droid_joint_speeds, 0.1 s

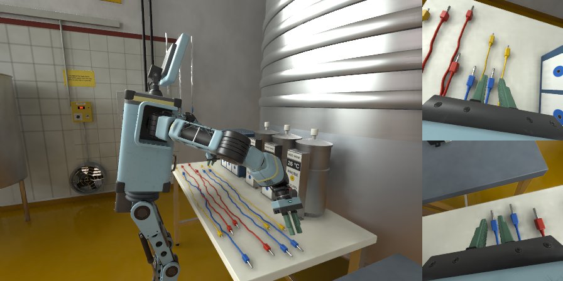R joints 87 56 -112 76 -122 75 -55, 465 -563 65, -1 -57 -82, -100 0 1, 24. L joints 96 35 -126 86 -110 82 -28, 466 365 64, -2 57 -82, 100 3 0, 24. Torso joints 512. Base. Camera -92 -1095 546, 35 92 -18, 93 -36 1

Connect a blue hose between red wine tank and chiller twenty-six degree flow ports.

[-0.03, -0.03, 0.00, -0.07, 0.01, -0.04, -0.02, 0.78, -0.04, -0.04, 0.00, -0.05, 0.00, -0.02, 0.00, 0.78, 0.000, 0.000, 0.000, 0.00]
